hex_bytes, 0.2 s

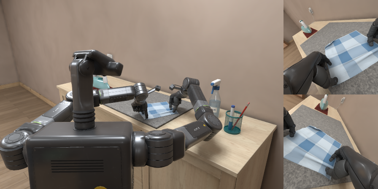R 180 539 1168, -16 99 -4, -34 -1 94, 10, tips 16 32 124, 15 70 125, 6 43 69, -10 41 62, -22 40 56. L 7 538 1107, 22 97 9, 34 1 -94, 28, tips 16 -17 125, 15 -77 125, 6 -43 74, -10 -40 66, -21 -39 59. Camera 566, -1 35 94, 100 2 0

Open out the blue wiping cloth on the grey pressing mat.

7F57F77FE800800800E328008008008008008008007FF8178008008008008008007FD80D7FD800800800A89800800800800800800800800800800800800800800800
